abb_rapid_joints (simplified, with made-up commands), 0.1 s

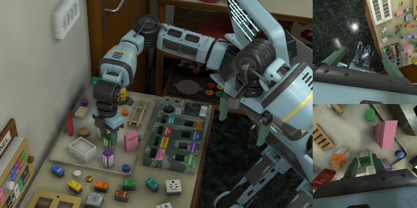R joints 137 53 -112 97 -82 79 27, 540 -322 54, 0 1 -100, -25 97 1, 43. L joints 170 32 -88 88 133 -115 80, 399 159 434, 0 -1 -100, 22 -98 1, 110. Torso joints 338. Base. Camera 1053 807 1255, -40 -65 -64, -86 51 3
T_ROB_R: MoveAbsJ [136.8,53.0,-112.1,97.0,-82.0,78.7,27.0], v10, fine, tool0;
T_ROB_R: g_MoveTo 42.9;
T_ROB_L: MoveAbsJ [169.5,31.6,-87.9,88.4,133.1,-115.1,80.2], v10, fine, tool0;
T_ROB_L: g_MoveTo 110.0;
Set_torso [337.6];
Set_base [0.0,0.0,0.0];

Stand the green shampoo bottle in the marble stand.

T_ROB_R: g_MoveTo 26.9;
Set_base [-0.1,0.1,0.0];
